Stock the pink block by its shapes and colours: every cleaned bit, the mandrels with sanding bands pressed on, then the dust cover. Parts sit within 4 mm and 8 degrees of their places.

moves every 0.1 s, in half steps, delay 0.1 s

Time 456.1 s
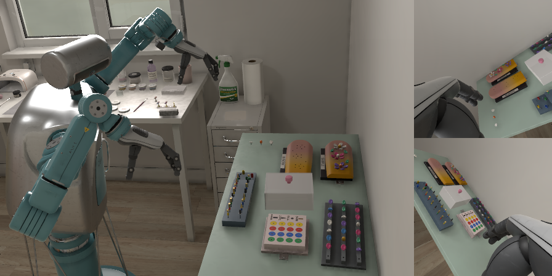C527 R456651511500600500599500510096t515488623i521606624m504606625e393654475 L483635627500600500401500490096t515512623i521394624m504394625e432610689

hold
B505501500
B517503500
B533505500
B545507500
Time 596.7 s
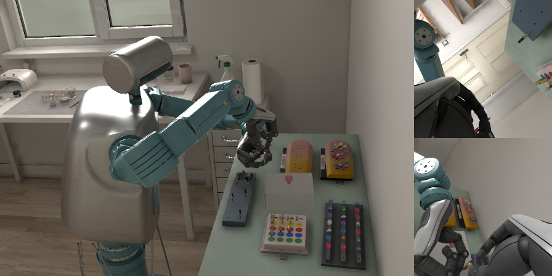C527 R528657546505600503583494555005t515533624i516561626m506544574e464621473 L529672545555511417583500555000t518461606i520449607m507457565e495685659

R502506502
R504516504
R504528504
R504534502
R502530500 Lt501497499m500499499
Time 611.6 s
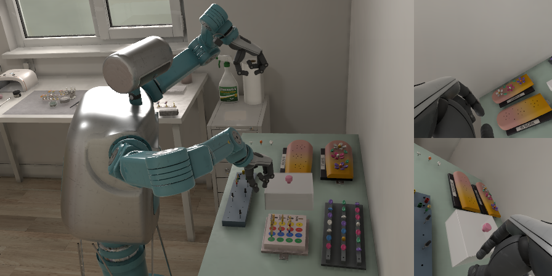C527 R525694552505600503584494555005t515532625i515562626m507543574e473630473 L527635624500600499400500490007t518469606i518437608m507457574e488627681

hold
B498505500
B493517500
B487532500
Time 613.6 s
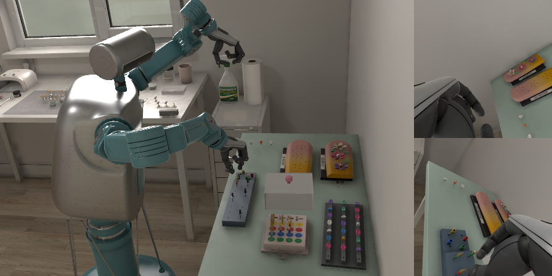C527 R509697584505600503584494554005t515532625i515562626m507543574e457630505 L510635655500600500400500491007t518469606i518437608m507457574e472627712

R498548500
R498532500t500504500i501496500
R500518500t500507500i501494500
R500510500i501494500
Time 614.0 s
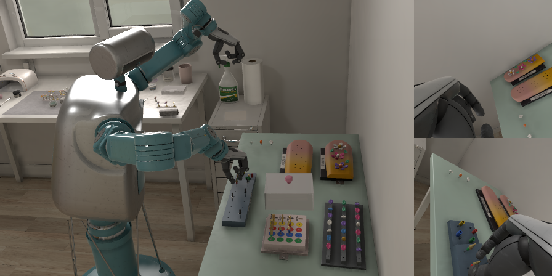C527 R508706584505600503584494554003t515534625i516560626m507543574e460634505 L510635655500600500400500491007t518469606i518437608m507457574e472627713

Rt500506500i501493500
R500500500t500502499i500496499
Rt500505498i500495498m500500499
Ri500495497m500500497
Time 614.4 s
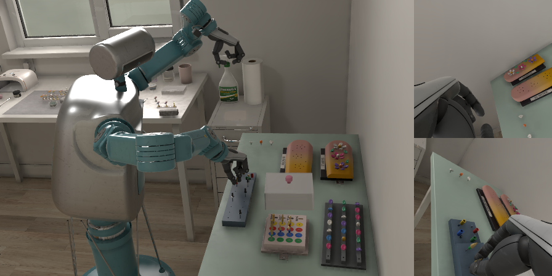C527 R508707584505600503584494554000t515537625i516555627m507543574e461634505 L510635655500600500400500491007t518469606i518437608m507457574e472627713

hold
Rt501506498m500500497
R500498500
R500496500m500501498
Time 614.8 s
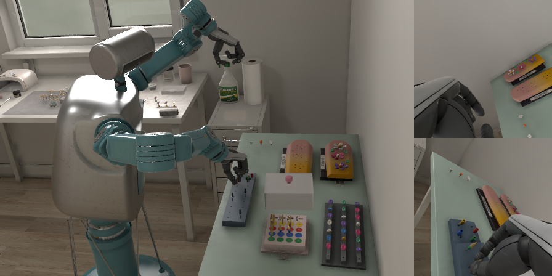C527 R508707584505600503584494554000t515538624i516556625m507543570e461634505 L510635655500600500400500491007t518469606i518437608m507457574e472627713

R500492500
R500488500
R500484500
R500484500
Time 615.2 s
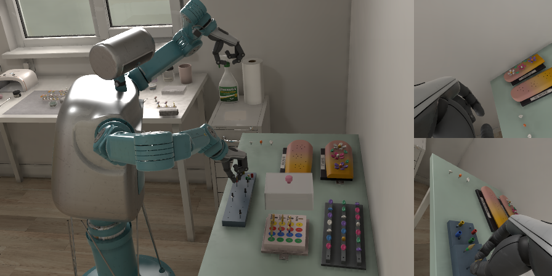C527 R508705584505600503584494555000t515538624i516556625m507544569e460634505 L510635655500600500400500491007t518469606i518437608m507457574e472627713

R500476500
R500462500
R505450489
R515440470
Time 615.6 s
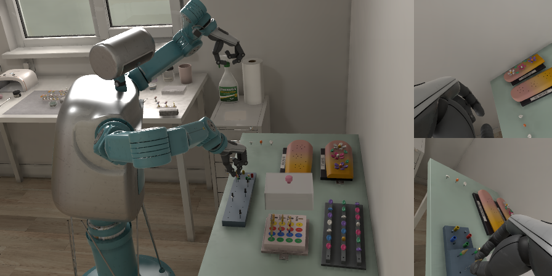C527 R509697583505600503584494554000t515538624i516556625m507544569e456630505 L510635655500600500400500491007t518469606i518437608m507457574e472627713

R525450447e456518468
R536474424
R542494407
R544502403
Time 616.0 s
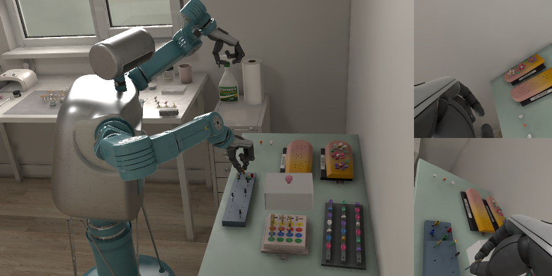C527 R516690568505600504584494554000t515538624i516556625m507544569e447637497 L510635655500600500400500491007t518469606i518437608m507457574e472627713

R544502405
R544500405
R544500405
R542500405
